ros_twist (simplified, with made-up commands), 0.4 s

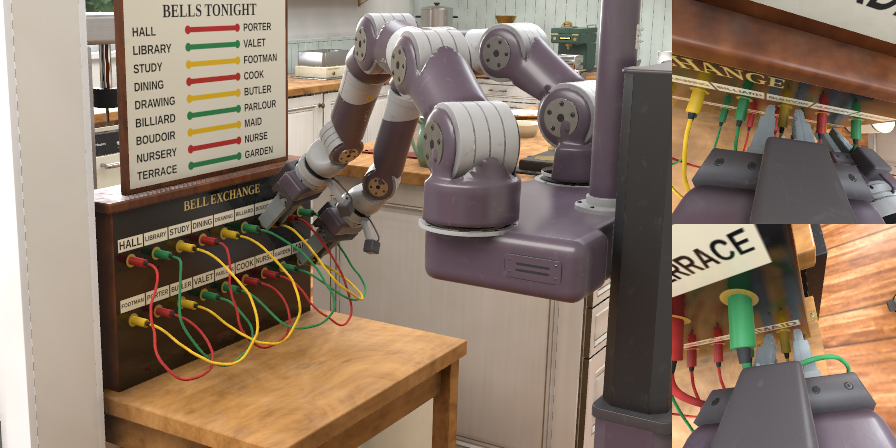R 619 -236 127, 67 11 -73, 1 -99 -14, 27. L 618 -117 226, 70 -3 -71, 1 -100 5, 27. Base. Camera -532 1380 646, 54 -81 -22, -83 -56 1

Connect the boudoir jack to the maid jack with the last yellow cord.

right_twist: {linear: {x: -0.062, y: -0.009, z: 0.069}, angular: {x: 0.00, y: 0.00, z: 0.00}}
right_gripper: {position: 0.027}
left_twist: {linear: {x: -0.065, y: 0.021, z: 0.060}, angular: {x: 0.01, y: -0.01, z: 0.01}}
left_gripper: {position: 0.027}
cmd_vel: {linear: {x: -0.001, y: 0.000}, angular: {z: -0.001}}
